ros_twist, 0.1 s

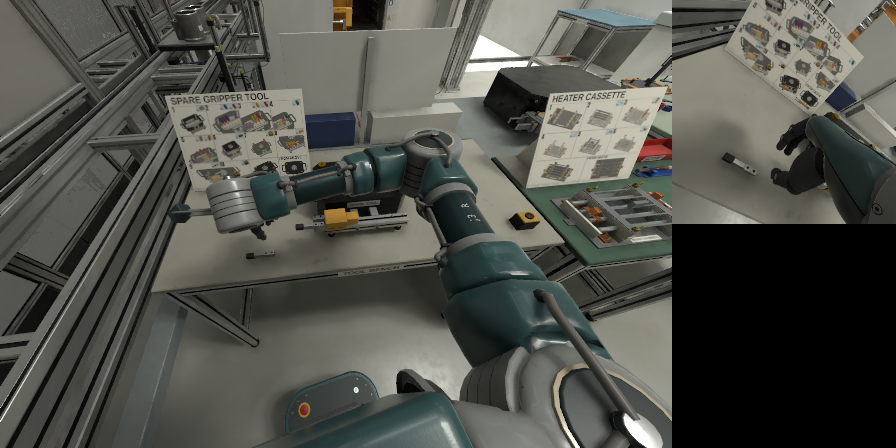R 496 53 971, 1 1 -100, 98 -18 0, 27, tips 15 26 125, 23 68 125, 6 68 125, -10 40 66, -21 39 59. Base. Head -17 52. Camera 126 -23 1418, 59 -18 -79, -29 -96 0

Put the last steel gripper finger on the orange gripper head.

twist: {linear: {x: -0.002, y: 0.026, z: -0.174}, angular: {x: 0.00, y: 0.00, z: 0.00}}
gripper: {position: 0.027}
thumb: {thumb_x: 0.000, thumb_y: 0.000, thumb_z: 0.000}
index: {index_x: 0.000, index_y: 0.000, index_z: 0.000}
middle: {middle_x: 0.000, middle_y: 0.000, middle_z: 0.000}
ring: {ring_x: 0.000, ring_y: 0.000, ring_z: 0.000}
little: {little_x: 0.000, little_y: 0.000, little_z: 0.000}
cmd_vel: {linear: {x: 0.000, y: 0.000}, angular: {z: 0.00}}
head: {pan: 0.00, tilt: 0.00}
